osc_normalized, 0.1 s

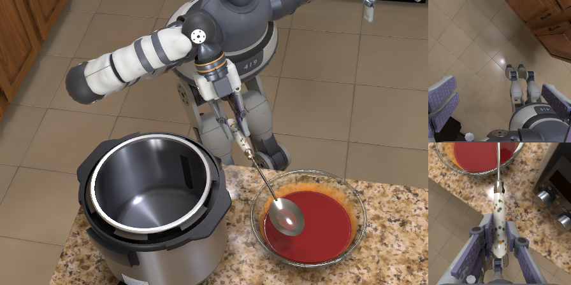R 374 -232 136, 44 2 -90, -20 -97 -12, 20. L 344 220 214, 0 0 -100, 0 -100 0, 120. Camera 1164 -701 1200, -57 30 -77, 54 84 -8

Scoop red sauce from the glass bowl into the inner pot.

[-0.013, 0.016, -0.001, -0.001, -0.006, 0.083, 1.00, 0.000, 0.000, 0.000, 0.000, 0.000, 0.000, -1.00]
